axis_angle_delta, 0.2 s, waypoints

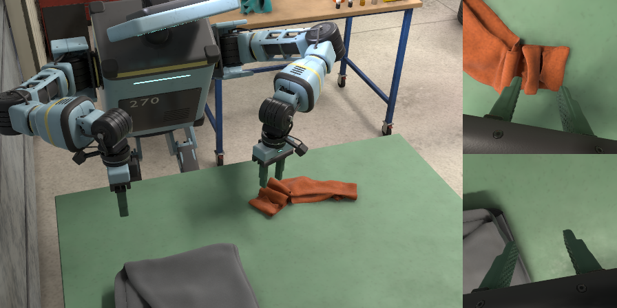R 598 -194 164, 9 -1 -100, -99 6 -9, 61. L 528 218 86, 2 -4 -100, 39 -92 5, 48. Base. Camera 1702 -267 1091, -77 24 -59, 30 95 0

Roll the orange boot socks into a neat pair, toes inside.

right position: 0.0 0.0 0.0
left position: 0.4 -0.7 -0.4; rotation: 0.74 0.12 0.67 1.5; gripper: 4.5
base: 0.0 0.0 0.0
